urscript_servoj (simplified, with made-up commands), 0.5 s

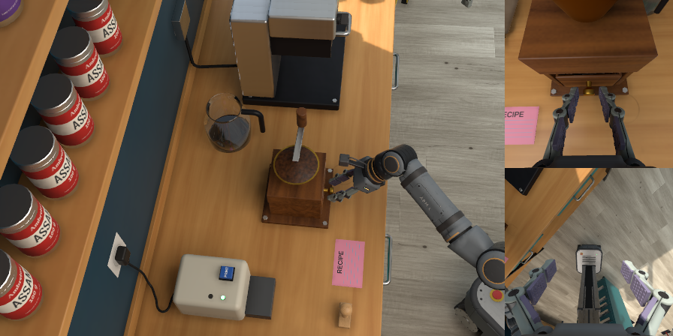R joints 106 -22 7 6 -111 23, 618 17 1282, 0 0 -100, 0 -100 0, 106. L joints 8 43 94 13 -74 -131, 557 528 963, 45 45 -77, 71 -71 0, 37. Torso joints 794. Camera 9 1047 2433, 44 -23 -87, -60 -80 -9
right: servoj([1.8536, -0.3819, 0.1143, 0.1110, -1.9456, 0.4093])
right: rq_move(0)
left: servoj([0.1312, 0.7449, 1.6430, 0.2310, -1.2834, -2.2801])
left: rq_move(166)
set_torso([0.794])

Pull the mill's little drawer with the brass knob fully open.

left: servoj([0.1438, 0.7277, 1.6031, 0.2161, -1.2505, -2.2955])
left: rq_move(234)
